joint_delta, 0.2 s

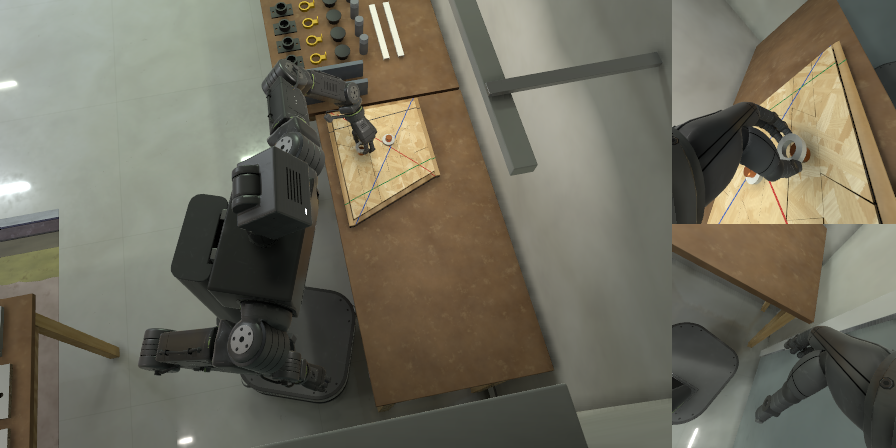R joints -60 4 -2 136 -1 -58 5, 129 -196 92, -32 0 -95, 95 0 -32, 81, tips 13 -10 103, 18 89 104, 3 90 105, -11 90 102, -24 88 86. L joints -54 62 11 69 142 -47 -117, 176 552 67, 0 0 -100, -76 64 0, 32, tips 13 -15 104, 21 -60 105, 5 -60 105, -9 -36 47, -18 -35 42. Torso joints 928. Base. Camera 276 -358 1645, -8 37 -93, 99 16 -3

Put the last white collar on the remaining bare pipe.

Ri500500500m500500500r500500500 L493500505507500504501485t503469489i498516495m500517493r500500500l501501501
